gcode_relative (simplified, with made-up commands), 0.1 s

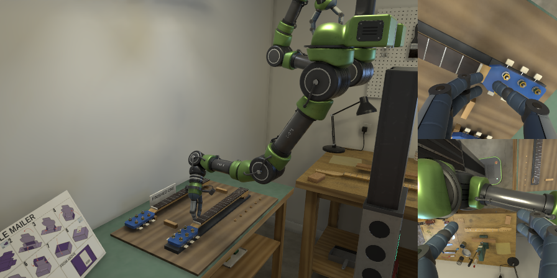R 221 -270 1748, -17 4 -98, 99 0 -17, 90, tips 0 -54 146, 12 53 147, -12 53 147. L 577 218 971, 0 0 -100, -36 93 0, 14, tips 0 16 145, 12 -15 147, -12 -15 147. Base. Camera -178 1260 1672, 53 -80 -27, -83 -55 1

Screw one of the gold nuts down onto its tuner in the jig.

T1 G91 G1 X-0.4 Y0.1 Z0.1 A0.0 B0.0 C0.0 S90.1
T2 G91 G1 X0.0 Y0.0 Z0.0 A0.0 B0.0 C0.0 S13.4
M100 (base) -5.1 13.3 0.1
